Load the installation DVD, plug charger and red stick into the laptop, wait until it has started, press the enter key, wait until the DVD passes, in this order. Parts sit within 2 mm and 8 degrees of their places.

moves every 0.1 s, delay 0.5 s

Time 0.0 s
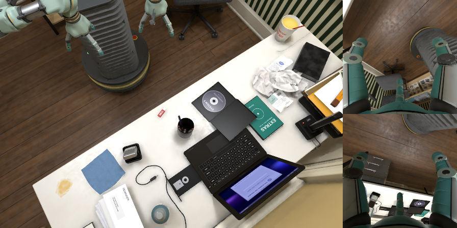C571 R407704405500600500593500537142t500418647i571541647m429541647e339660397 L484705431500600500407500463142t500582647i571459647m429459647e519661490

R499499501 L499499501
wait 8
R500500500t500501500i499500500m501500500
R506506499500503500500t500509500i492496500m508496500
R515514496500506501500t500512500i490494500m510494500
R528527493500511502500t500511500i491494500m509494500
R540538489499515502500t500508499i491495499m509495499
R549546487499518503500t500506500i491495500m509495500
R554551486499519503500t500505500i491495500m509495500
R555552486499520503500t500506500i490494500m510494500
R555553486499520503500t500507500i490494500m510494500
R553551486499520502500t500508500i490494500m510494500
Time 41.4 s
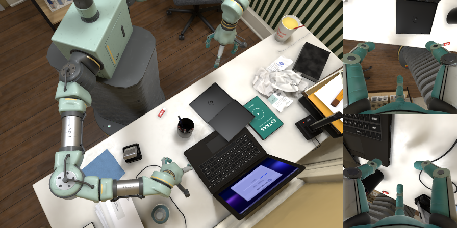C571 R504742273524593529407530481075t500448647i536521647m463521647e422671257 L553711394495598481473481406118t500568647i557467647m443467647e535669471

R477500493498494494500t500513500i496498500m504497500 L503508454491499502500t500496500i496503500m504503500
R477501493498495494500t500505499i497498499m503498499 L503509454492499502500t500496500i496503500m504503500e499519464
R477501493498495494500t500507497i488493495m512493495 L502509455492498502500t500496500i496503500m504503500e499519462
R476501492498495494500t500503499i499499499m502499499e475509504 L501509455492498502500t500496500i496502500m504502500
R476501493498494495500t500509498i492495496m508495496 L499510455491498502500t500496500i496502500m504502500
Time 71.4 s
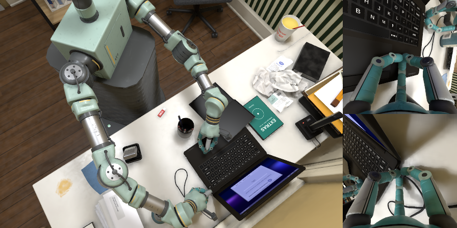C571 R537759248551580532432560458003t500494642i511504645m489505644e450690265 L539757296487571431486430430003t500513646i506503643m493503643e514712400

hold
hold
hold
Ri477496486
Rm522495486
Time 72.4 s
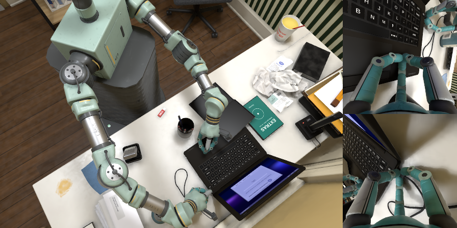C571 R537759248551580532432560458005t500493643i511504645m489505644e450690265 L539757296487571431486430430003t500513646i506503643m493503643e514712400

Ri475494484 Lm503493502
hold
Ri474493483
hold
Lm503493501
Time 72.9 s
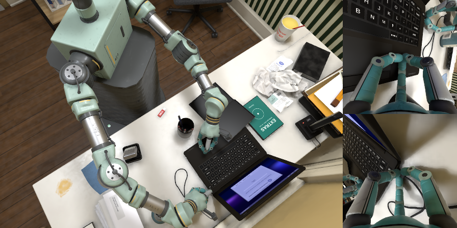C571 R537759249551580532432560458004t500493643i511504644m489505644e450690265 L539757296487571431486430430003t500513646i507503643m493503643e514712400

hold
hold
hold
hold
hold
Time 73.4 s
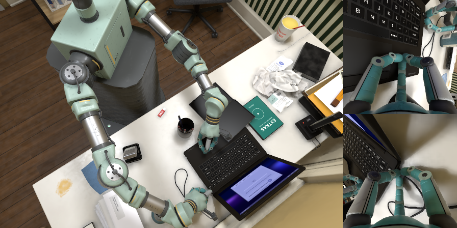C571 R537759249551580532432560458004t500493643i511504644m489505644e450690265 L539757296487571431486430430003t500514646i507503643m494503643e514712400

hold
hold
hold
hold
hold
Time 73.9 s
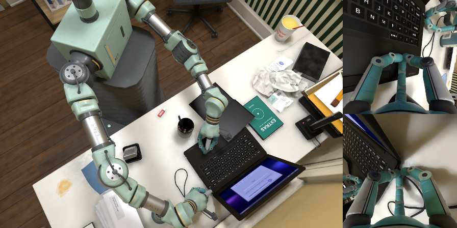C571 R537759249551580532432560458004t500493643i511504644m489505644e450690265 L539757296487571431486430430003t500514646i507503643m494503643e514712400

hold
hold
hold
hold
hold
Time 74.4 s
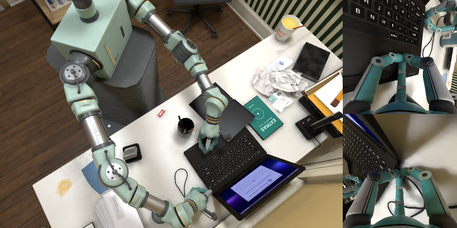C571 R537759249551580532432560458004t500493643i511504644m489505644e450690265 L539757296487571431486430430003t500514646i507503643m494503643e514712400

hold
hold
hold
hold
hold
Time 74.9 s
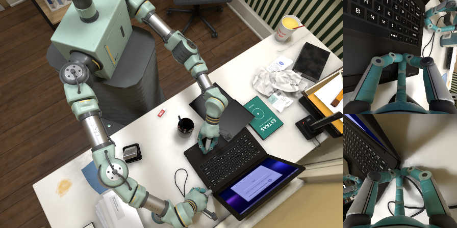C571 R537759249551580532432560458004t500493643i511504644m489505644e450690265 L539757296487571431486430430003t500514646i507503643m494503643e514712400

hold
hold
hold
hold
hold
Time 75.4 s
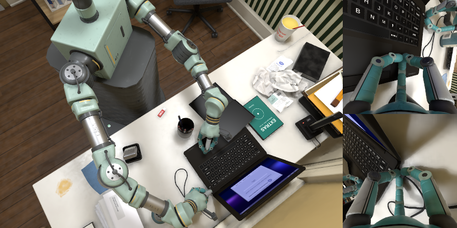C571 R537759249551580532432560458004t500493643i511504644m489505644e450690265 L539757296487571431486430430003t500514646i507503643m494503643e514712400

hold
hold
hold
hold
hold
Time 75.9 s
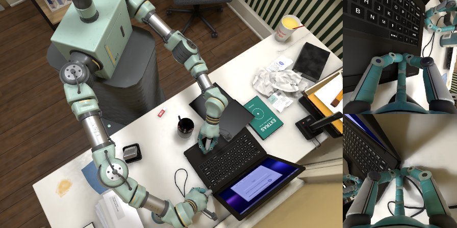C571 R537759249551580532432560458004t500493643i511504644m489505644e450690265 L539757296487571431486430430003t500514646i507503643m494503643e514712400

hold
hold
hold
hold
R502499503
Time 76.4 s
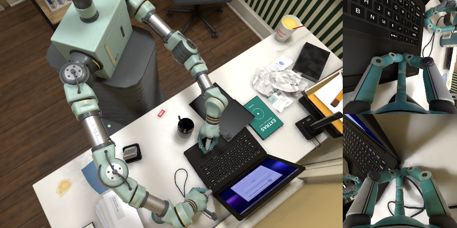C571 R537759249551580532432560458004t500493643i511504644m489505644e450690265 L539757296487571431486430430003t500514646i507503643m494503643e514712400

R500499502
R499499502
R498498501t500501499i481493488m518493489
Rt500501500i493498497m507498497
Rt500499500i500501500m500501500
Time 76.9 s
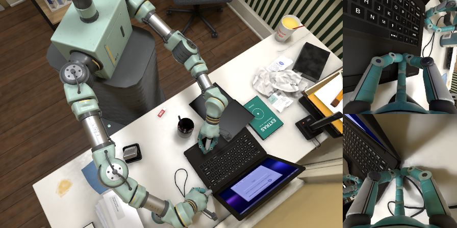C571 R537759249551580532432560458004t500493643i511504644m489505644e450690265 L539757296487571431486430430003t500514646i507503643m494503643e514712400

Rt500498500i501502500m498502500
Rt500496500i502502500m498502500 Li499494501
Rt500496500i502502500m498502500
Rm498502500 Li499494502
Rt500497500
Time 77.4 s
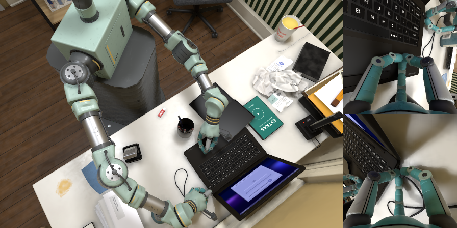C571 R536759248551580533432560458005t500492643i511503644m488504644e449690265 L539757296487571431486430430003t500514646i506503643m494503643e514712400

R499498500t500495502i502502501m499501501
R496488499t500494503i502503501m498502502
R492477497500501501500t500494503i503503501
R486466499499506505500m499502501
R480461504498512511500
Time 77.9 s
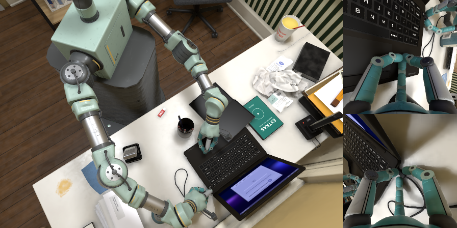C571 R536759249551580533432561458013t500488643i514506645m485507644e449690265 L539757296487571431486430430003t500514646i507503642m494503643e514712400

R475462511497520518500t500499500m499501500e475452491
R471466516496526524500
R469469520495531529500t500499500
R465468524494537534500e501454505
R463466525492541537500e511460509
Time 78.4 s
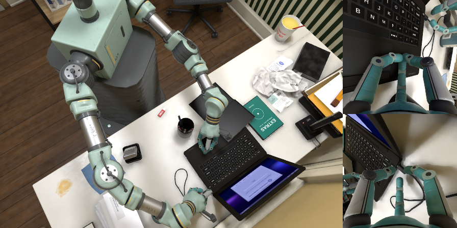C571 R534753248550581531430559460023t500481646i517510646m483509646e447686263 L539757296487571431486430430003t500514646i507503643m494503643e514712400

R466467522492538535500e517469511
R472473517493532529500e520480510
R482481511495522519500e516490507 Lm503492502
R490490507498512511500e511495505
Re508499503
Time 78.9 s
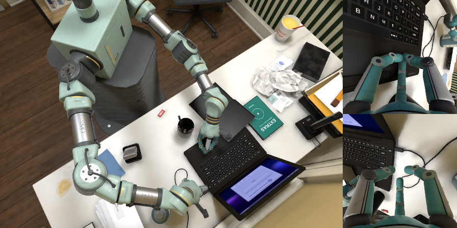C571 R523741253529595512406530486025t500480646i518510646m482510646e439668261 L539757296487571431486430430003t500514646i507503643m494503643e514712400

hold
hold
hold
hold
Rt500499501i501501501m499501501
